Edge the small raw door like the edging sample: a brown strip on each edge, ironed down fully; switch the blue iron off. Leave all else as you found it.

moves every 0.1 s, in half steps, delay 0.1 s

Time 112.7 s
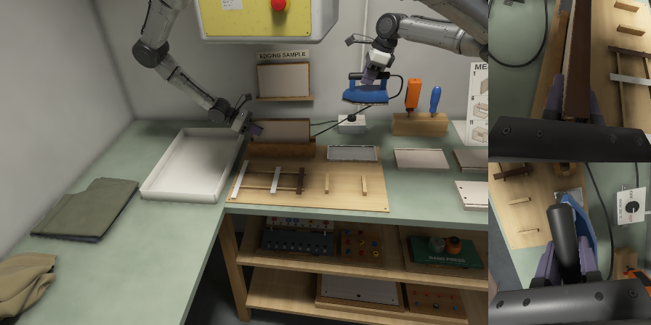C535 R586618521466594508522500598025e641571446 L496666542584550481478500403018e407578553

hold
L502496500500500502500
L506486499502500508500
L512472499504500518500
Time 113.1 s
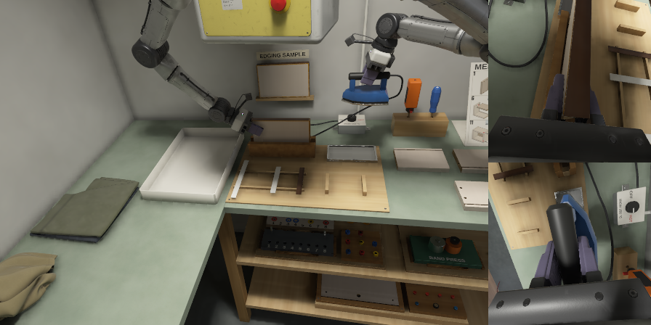C535 R586618521466594508522500598025e641571446 L497665541583552481478500402018e407577554

L518458498505500525500
L520450498507500531500
L516444497507500533500
L510444500507500533500
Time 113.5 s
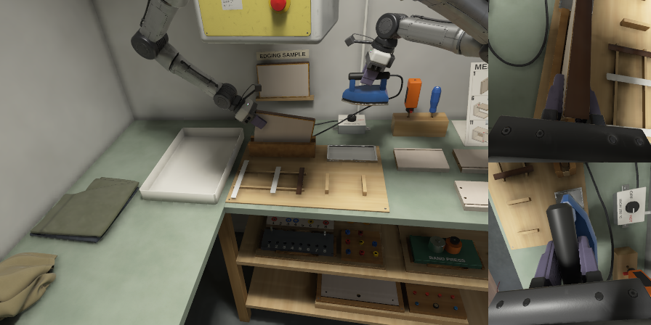C535 R586618521466594508522500598025e641571446 L500655541569570484478500402018e407570562

L504448501507500533500
L504454499508502535500e528470545
L500456500508502535500e533476542
L498458502509500535500e534482536
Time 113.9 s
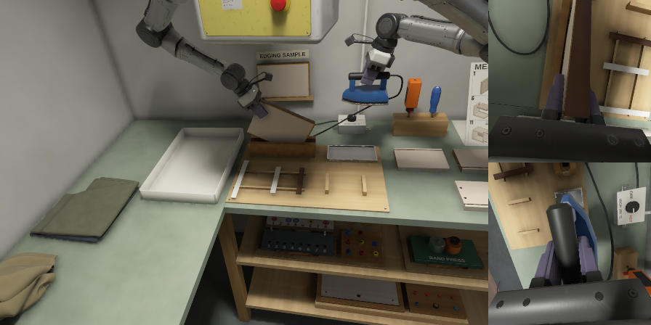C535 R586618521466594508522500598025e641571446 L501646541548587489477500403018e413564572

L498462502509500535500
L502466500508500535500
L506474501508500535500
L506480499508500537500
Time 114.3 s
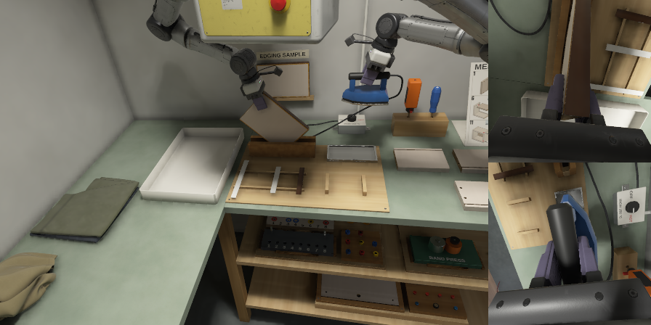C535 R586618521466594508522500598025e641571446 L500639541522597495478500403018e422563578

L508486498508500537500
L512492499508500535500
L516498499508500535500
L520504498509500535500
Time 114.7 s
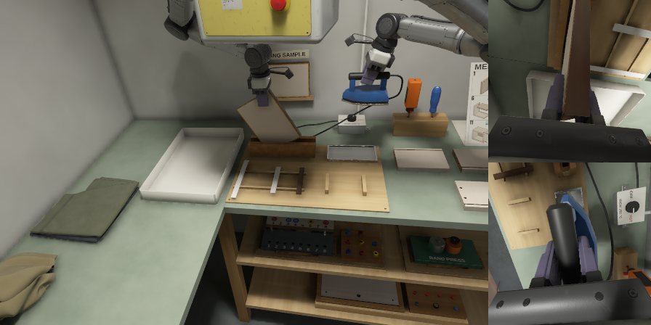C535 R586618521466594508522500598025e641571446 L501637540495600501477500403018e438566582

L527510494509500535500
L535516492508498535500e603526494
L545518490508500535500
L549518492507500531500
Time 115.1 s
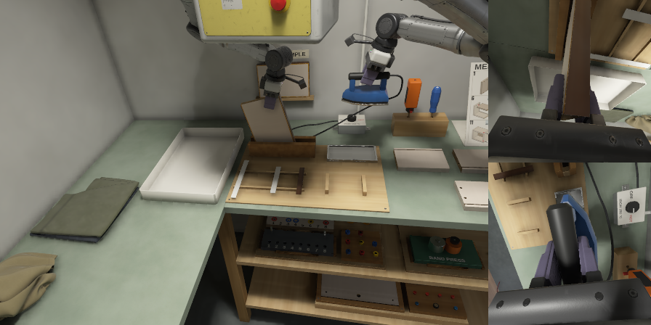C535 R586618521466594508522500598025e641571446 L508640539468595507478500403018e459572581

L545518488505500525500
L535514491506500519500
L527510494505500513500
L520506498502500510500
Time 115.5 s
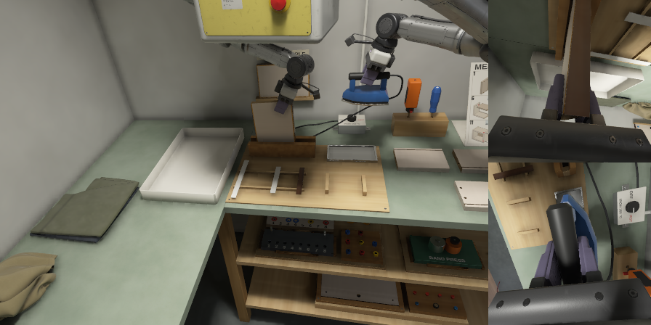C535 R586618521466594508522500598025e641571446 L515644537455588511478500403018e473576576

L512504499502500508500
L506502499
hold
L502498502500500502500
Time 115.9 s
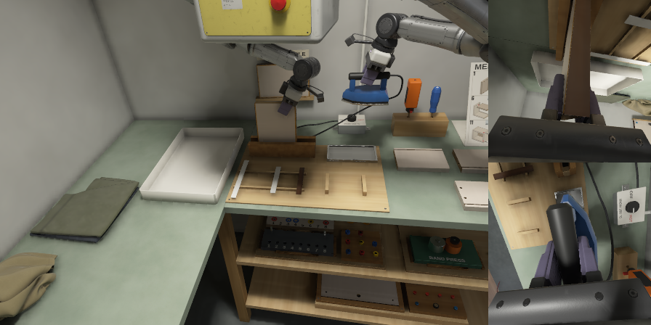C535 R586618521466594508522500598025e641571446 L517645537452587511478500403018e476577575

hold
hold
L498500500500500500510
hold
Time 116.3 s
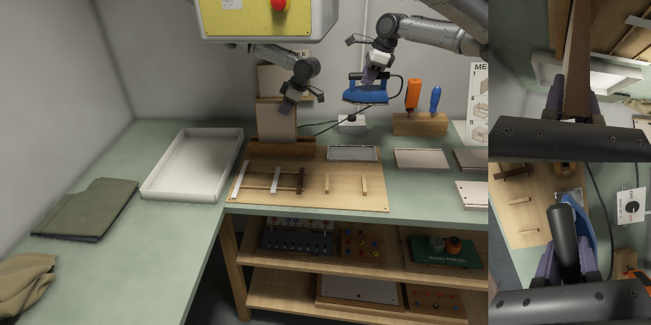C535 R586618521466594508522500598025e641571446 L517645537452587511477500403018e476577575

L500500500
hold
hold
hold
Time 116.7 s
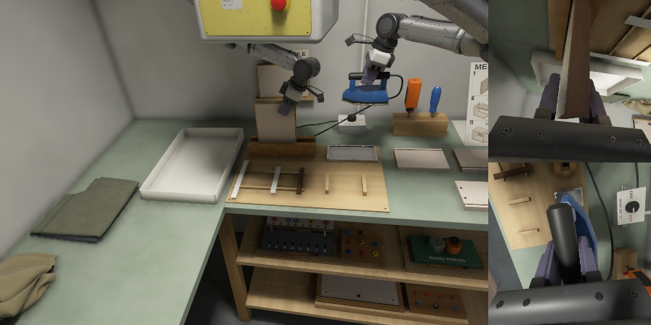C535 R586618521466594508522500598025e641570446 L517645537452587511477500403028e476577575

L500492500
L500476500e507484513
L500452502e516462527
L502428502500498500500e525440540
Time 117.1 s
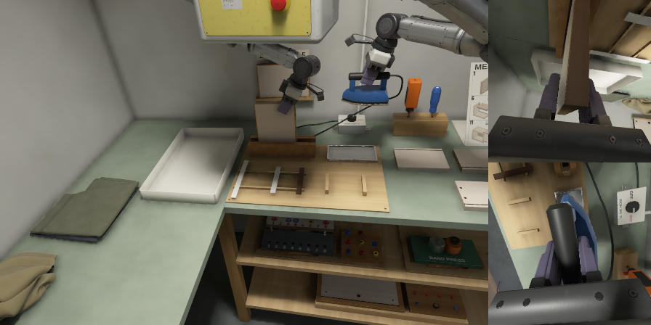C535 R586618521466594508522500598025e641571446 L517640537452587511477500403028e477573578

L502424489502490498500e526442535
L502440469505480493500e525456523
L502470444506464491500e519486502
R502496500 L504496423509450486500e506524482
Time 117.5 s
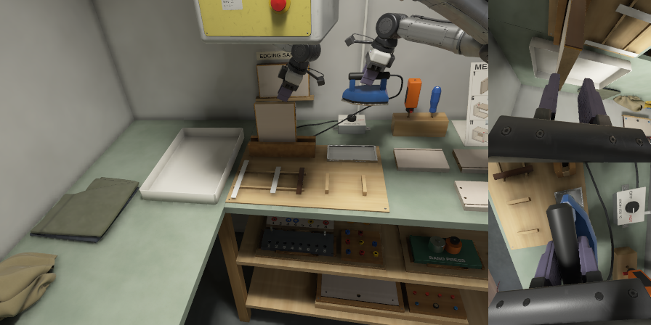C535 R586618521466594508522500598025e641571446 L517628531454589507491504400028e482565582

L506514411510440481500e495552466
L505522407512436479500
L507532410512436479500
L510548414512438481500
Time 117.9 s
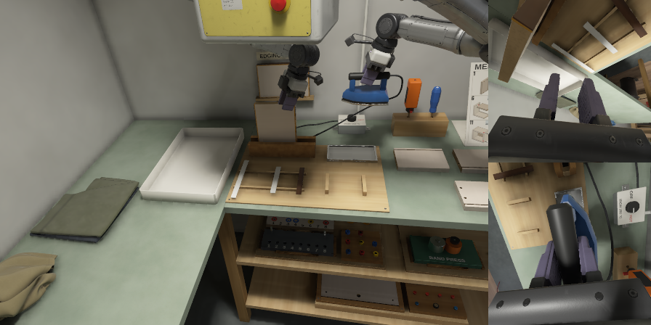C535 R586618521466594508522500598025e641571446 L518632513466594497536510407028e480577574

L513570417512438481500
L514590423512438479500
L514602430512438479500e458578411
L514608430512438479500e459572402
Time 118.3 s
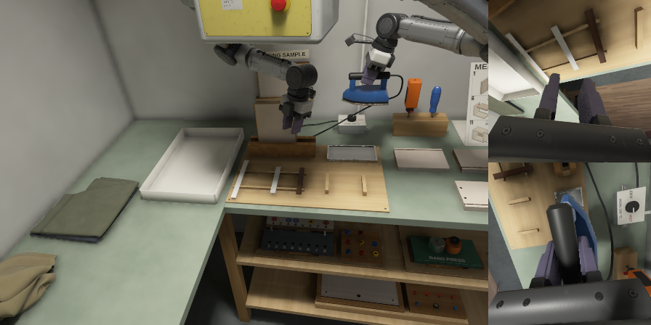C535 R586618521466594508522500598025e641571446 L521650496482598494573509432028e474592558

L514608430512438481500e465562401
L514604434512440481500e473554402
L513588444511450483500e479542412
L510564459509464486500e486528435
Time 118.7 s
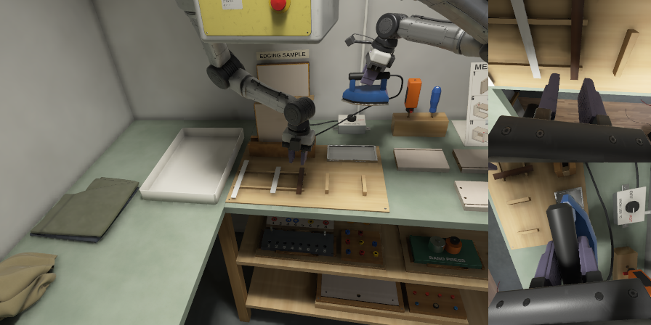C535 R586618521466594508522500598025e641571446 L524670482496600497595503468028e469604538

L506538478506478491500
L503516493
hold
hold
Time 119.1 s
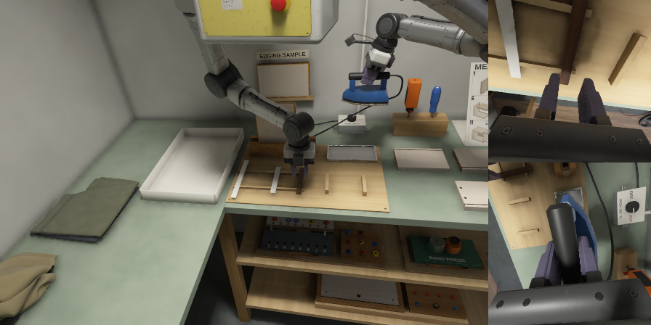C535 R586618521466594508522500598025e641571446 L525675479500600500598500478028e468606533

hold
L500512502
L498524502
L497538503
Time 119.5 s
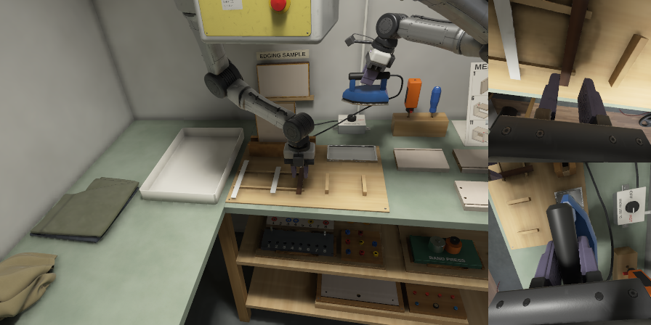C535 R586618521466594508522500598025e641571446 L524678480500600500598500478028e468606533

L497548503
L498550502
L500542500e510502488
L500528500
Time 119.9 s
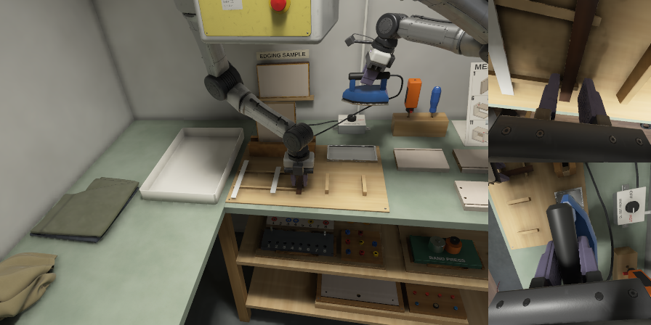C535 R586618521466594508522500598025e641571446 L524687480500600500597500478028e468607529

L500514502
hold
L500502500
hold
hold
L500502500500500500472
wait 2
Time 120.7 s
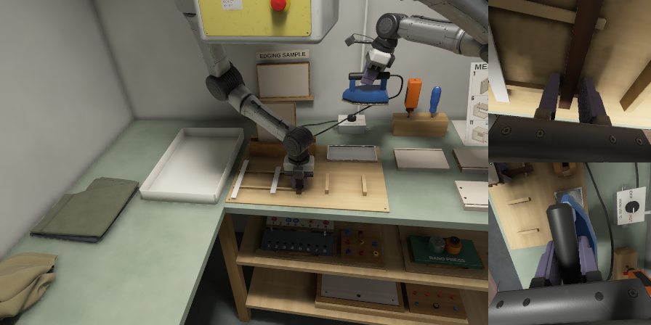C535 R586618521466594508522500598025e641571446 L524689480500600500597500478028e469607529

hold
hold
hold
L500498500
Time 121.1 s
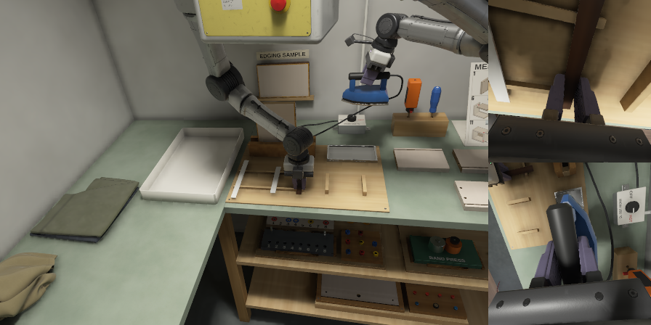C535 R586618521466594508522500598025e641571446 L524689480500600500597500478017e469607529

L500488500
L499468504500504500500
L495444513500512500500
L485424528500528500500e491480561
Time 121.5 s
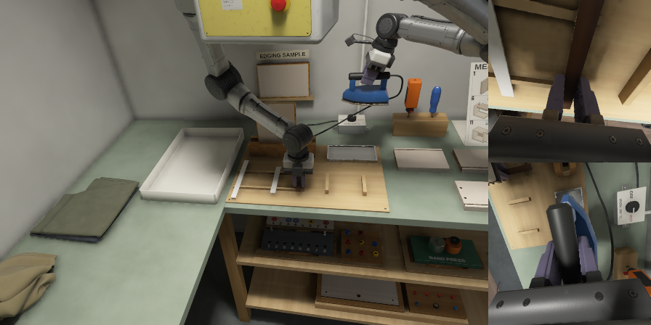C535 R586618521466594508522500598025e641571446 L523683481500600500597500474017e467606532

L474410542500546500500e494466587
L469402556500558500500e497456601
L466398560500564502500e500446606
L462398563500568502500e502438606
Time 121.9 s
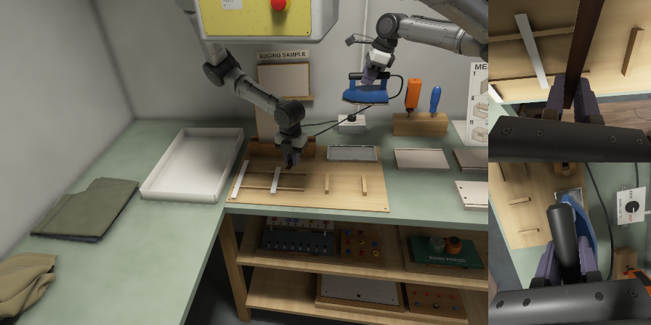C535 R586618521466594508522500598025e641571446 L517663491501600500581499441017e466598552

L463400565500568502500e504428604
L460410572500568502500e501420600
L459422578500568500500e496408597
L459434584500568500500e489400594
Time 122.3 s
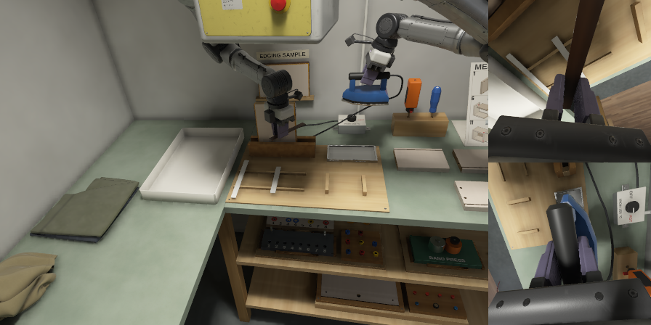C535 R586618521466594508522500598025e641571446 L510644505501600500544500410017e466581572

L458442591500568502500e468402580
L460446590500566502500e444410565
L461448586500564500500e420420548
L467456575500556500500e416438530
